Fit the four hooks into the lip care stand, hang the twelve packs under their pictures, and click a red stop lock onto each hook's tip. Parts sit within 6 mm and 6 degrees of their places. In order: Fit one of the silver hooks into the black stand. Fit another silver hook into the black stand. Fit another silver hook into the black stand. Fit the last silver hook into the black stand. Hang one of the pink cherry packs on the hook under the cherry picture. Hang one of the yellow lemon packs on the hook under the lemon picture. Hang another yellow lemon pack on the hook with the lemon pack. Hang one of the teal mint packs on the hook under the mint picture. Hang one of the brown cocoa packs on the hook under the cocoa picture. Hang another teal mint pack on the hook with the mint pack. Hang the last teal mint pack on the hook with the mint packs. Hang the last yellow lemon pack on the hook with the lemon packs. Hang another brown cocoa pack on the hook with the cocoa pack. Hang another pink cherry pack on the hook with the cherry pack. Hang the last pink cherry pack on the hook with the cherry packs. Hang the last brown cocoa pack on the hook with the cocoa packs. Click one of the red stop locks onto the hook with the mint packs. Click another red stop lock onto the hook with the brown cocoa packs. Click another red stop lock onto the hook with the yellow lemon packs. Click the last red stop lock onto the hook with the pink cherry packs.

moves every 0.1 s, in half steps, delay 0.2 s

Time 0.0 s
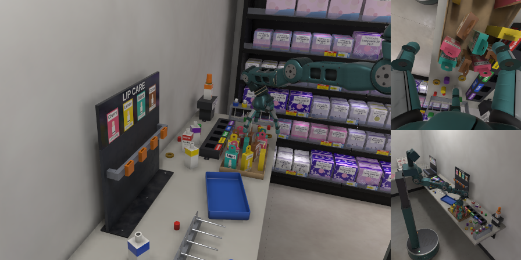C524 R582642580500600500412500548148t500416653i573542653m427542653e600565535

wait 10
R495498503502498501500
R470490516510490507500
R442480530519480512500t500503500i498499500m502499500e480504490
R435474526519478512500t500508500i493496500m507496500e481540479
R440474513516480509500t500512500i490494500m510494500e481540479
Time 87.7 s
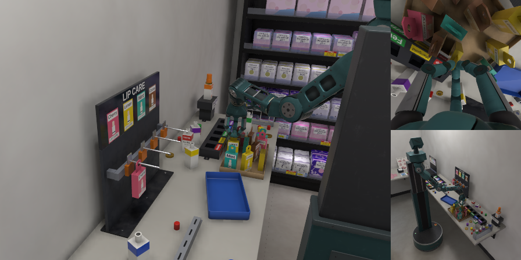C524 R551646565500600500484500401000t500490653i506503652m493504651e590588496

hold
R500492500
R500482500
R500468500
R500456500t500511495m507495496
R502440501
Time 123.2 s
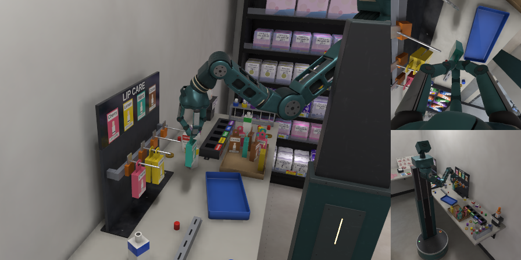C524 R504609482499600500595501468001t500490652i506504652m493504652e579582488

R493518510i495492496m504492496
R483540522i495492496m504492496
R480538523499502497500i495492496m504493497
R481518513i495492496m504493497
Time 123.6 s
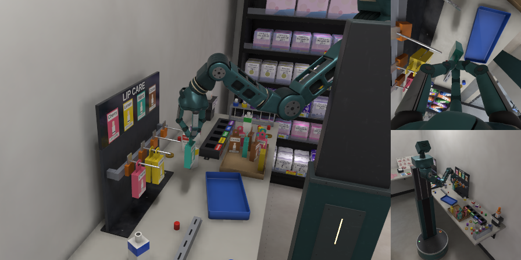C524 R503613484499600500595501468000t500490652i506504652m493504651e579582489

R486502504i495492496m504492497
Ri495492496m504492496
R500500500501500503500i495492496m504492496
R502500501i495492496m504492496
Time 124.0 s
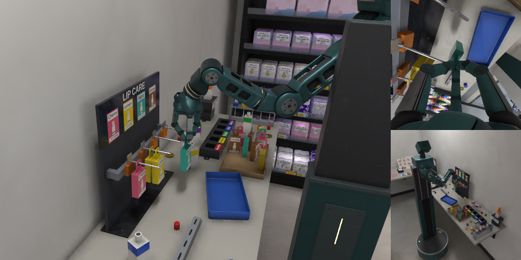C524 R500615485501600500594499467001t500490652i506504652m493504652e577581490

Ri495492496m504492496
Ri495492496m504492496
Ri495492496m504492497
Ri495492496m504492497
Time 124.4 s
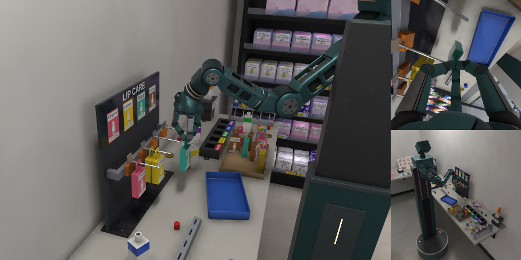C524 R500615485500600500594500467000t500490652i506504652m493504651e577581490

Ri495492496m504492496
R493498496i495492496m504492496
R482498490501502498500i495492496m504492496
R478498491i495492496m504492496
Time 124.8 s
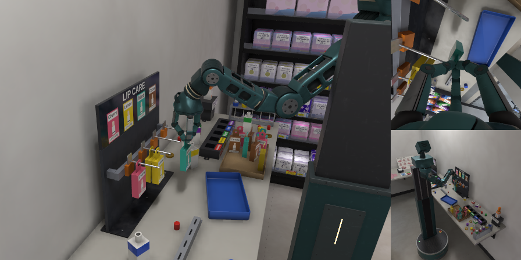C524 R500615485500600500594500467000t500490652i506504652m493504652e577581490

R485502495i495492496m504492496
R489502501i495492496m504492496
R491500503i495492496m504492496
R479498508i495492496m504492496
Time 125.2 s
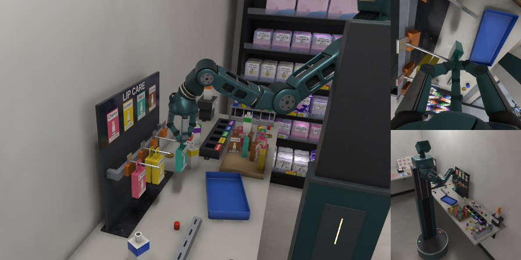C524 R496615484501600501594500466000t500490652i507504652m493504652e574577489

R465498510i495492496m504492497
R458498512i495492496m504492497
R456498514i495492496m504492497
R456498514i495492496m504492496
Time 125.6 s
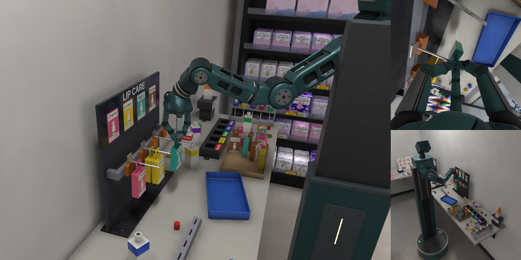C524 R490615486501600500594499466001t500490652i507504652m493504652e569571490

R458498512i495492496m504492496
R468500509i495492496m504492496
R479502506499500502500i495492496m504492496
R489502503i495492496m504492496
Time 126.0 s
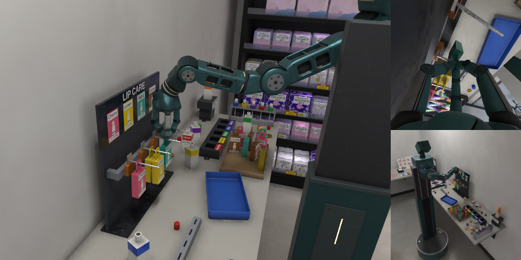C524 R481614489501600500594499466000t500490652i507504652m493504652e563560491

Ri495492496m504492496
Ri495492496m504492496
Ri495492496m504492496
Rt500509495i495493496m504494496
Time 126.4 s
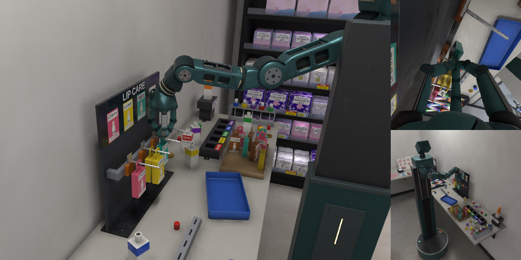C524 R480614489500600500594500466000t500490652i507504652m493504652e562558491

Rt500504498i498497498m501497498
Rt500499500i501500500m500500501
Rm499500500
Rt500498500i501501500m499501500
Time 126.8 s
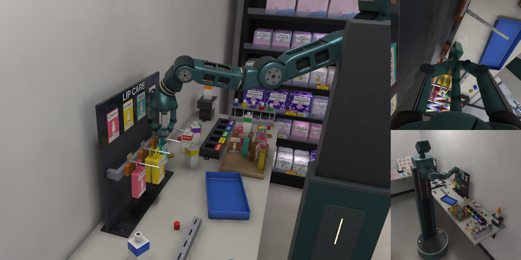C524 R480614489500600500594500466002t500490652i507504652m492504651e562558491

Rt500498500i502501500m498501500
Rt500497500i503502500m497502500
Rt500496500i503502500
hold
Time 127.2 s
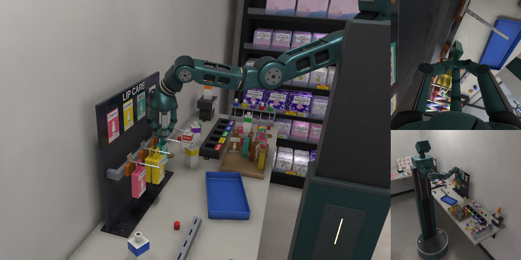C524 R480615489500600500594500466006t500488651i509505652m490506652e562558491

Ri501500500
Rt500497502
hold
Rt500497502
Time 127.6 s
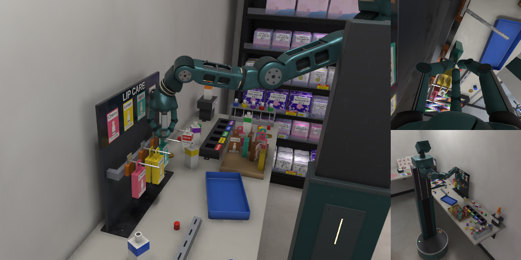C524 R480615489500600500594500466010t500486651i511506652m489507652e562558491

hold
hold
R499496502
R500488500
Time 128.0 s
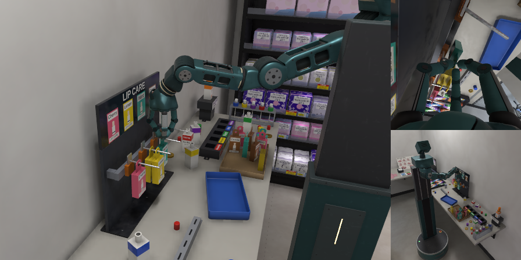C524 R480614489500600500594500466010t500486652i511506652m489507652e562558491

R507478498
R519472493t500501500i501500500
R544474486t500502499i502501500m499501500
R570478482500502500500t500499499i504502500m496502500
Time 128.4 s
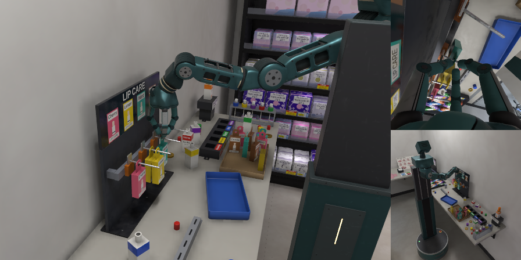C524 R481611489500600500594500466012t500483653i511506652m489507652e562559491

R585486497500508500500t500496500i506503500m494503501
R586490519499514497500
R584494541499522497500
R580498558499528497500t500499500
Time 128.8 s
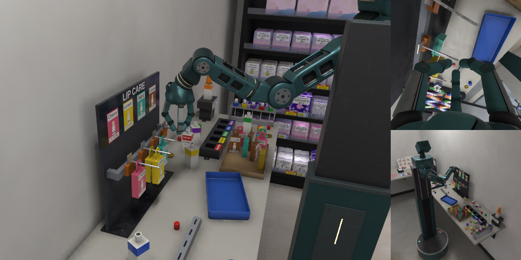C524 R497607488499600500592500461021t500481652i516509652m484509652e573577491

R576502572501532498500
R573506581501536496500
R571508587499538496500
R568510592499540497500
